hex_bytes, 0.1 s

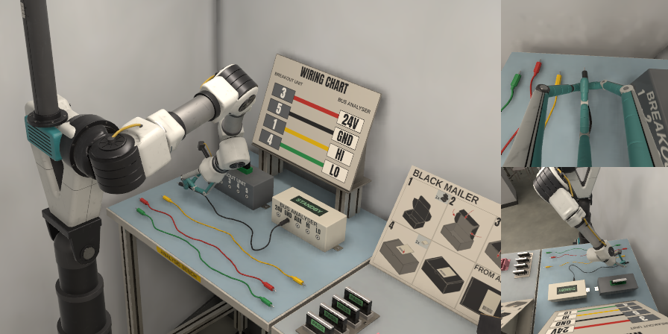R -183 1238 2043, -52 70 49, 85 36 39, 13, tips 0 -5 197, 8 8 197, 20 -11 176. Camera 2122, 1 49 87, 100 -1 0

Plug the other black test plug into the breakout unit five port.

8058027FC800800800FF9800800800800800800800800800
